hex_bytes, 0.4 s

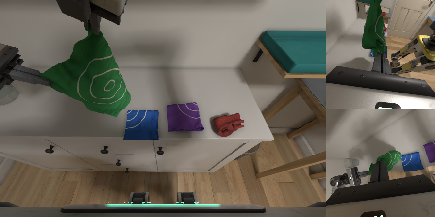R -139 119 287, -35 79 51, 91 42 -3, 2. L -304 240 264, 89 45 3, 0 7 -100, 2. Base. Head 0 54. Camera 1286, 0 81 58, 100 0 0

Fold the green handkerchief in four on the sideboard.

72D7C1840911720B07FFF7D887867C82A69D87CFF9800800800800800
